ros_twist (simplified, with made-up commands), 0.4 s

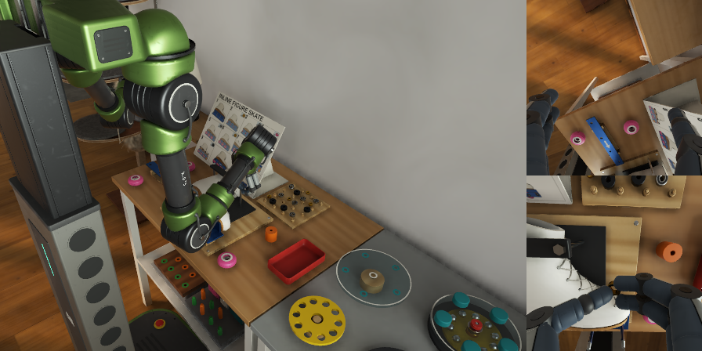R 424 -95 141, 0 -1 -100, 4 -100 1, 1, tips 0 -10 130, 12 8 130, -12 8 131. L 534 540 242, 0 -1 -100, 82 -57 0, 126, tips 0 75 145, 12 -74 147, -12 -74 147. Base. Camera -333 -908 960, 60 57 -56, 71 -71 3

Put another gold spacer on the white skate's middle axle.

right_twist: {linear: {x: -0.199, y: 0.171, z: 0.033}, angular: {x: 0.00, y: 0.00, z: -0.27}}
right_gripper: {position: 0.000}
right_thumb: {thumb_x: 0.000, thumb_y: 0.000, thumb_z: 0.000}
right_index: {index_x: 0.000, index_y: 0.000, index_z: 0.000}
right_middle: {middle_x: 0.000, middle_y: 0.000, middle_z: 0.000}
left_twist: {linear: {x: 0.000, y: 0.000, z: 0.000}, angular: {x: 0.00, y: 0.00, z: 0.00}}
left_gripper: {position: 0.126}
left_thumb: {thumb_x: 0.000, thumb_y: 0.000, thumb_z: 0.000}
left_index: {index_x: 0.000, index_y: 0.000, index_z: 0.000}
left_middle: {middle_x: 0.000, middle_y: 0.000, middle_z: 0.000}
cmd_vel: {linear: {x: 0.000, y: 0.000}, angular: {z: 0.000}}
